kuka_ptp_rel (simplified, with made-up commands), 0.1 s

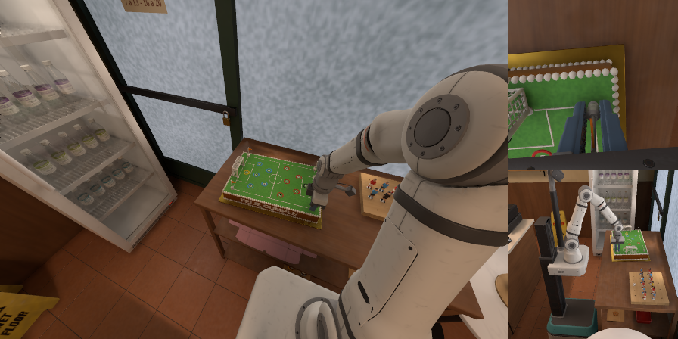R joints -16 15 131 1 34 100, 423 102 85, 0 0 -100, -100 -10 0, 13. Torso joints 527. Base. Camera -2 181 679, 64 26 -72, 38 -92 0

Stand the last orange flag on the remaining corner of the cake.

PTP_REL {A1 0.00, A2 0.33, A3 0.03, A4 0.00, A5 -0.35, A6 0.00}
GRIP(10.2)
